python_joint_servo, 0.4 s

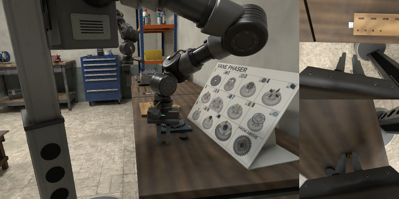R joints 63 41 -125 130 -58 -48 -56, 234 -276 15, 0 0 -100, -74 68 0, 18. L joints 92 30 -123 127 -62 -17 -39, 380 221 133, 0 0 -100, -66 -75 0, 20. Torso joints 826. Base. Camera -165 -767 352, 55 79 -27, 81 -58 -3
right.servo_j([1.108, 0.718, -2.178, 2.275, -1.010, -0.833, -0.982])
right.gripper.move(0.018)
left.servo_j([1.612, 0.519, -2.151, 2.212, -1.086, -0.291, -0.682])
left.gripper.move(0.020)
torso.move(0.826)
base.move(0.000, 0.000, 0.000)

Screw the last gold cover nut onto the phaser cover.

right.servo_j([1.110, 0.714, -2.180, 2.277, -1.017, -0.837, -0.967])
right.gripper.move(0.012)
left.servo_j([1.612, 0.518, -2.151, 2.212, -1.086, -0.291, -0.681])
